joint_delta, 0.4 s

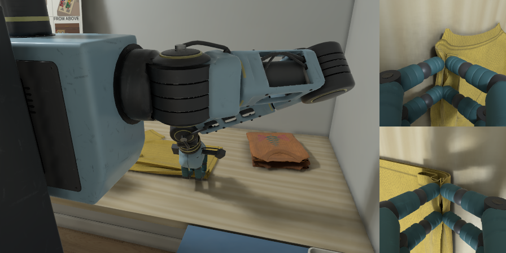R joints 93 53 -128 140 -150 70 103, 382 -168 33, 50 1 -87, -87 -1 -50, 0, tips 19 -10 128, 19 5 127, -19 7 128, -19 -8 129. L joints 91 62 -127 142 -152 69 99, 378 194 34, 50 0 -86, 86 1 50, 0, tips 19 10 128, 19 -6 127, -19 -5 127, -19 5 127. Torso joints 678. Base. Camera -299 -364 465, 88 28 -38, 30 -96 -2

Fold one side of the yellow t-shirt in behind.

R465509509509471516503500t500524486i500468475m500466473r500535473 L463508513508472512504500t500477486i500532475m500531476r500469476 T501 B500500500
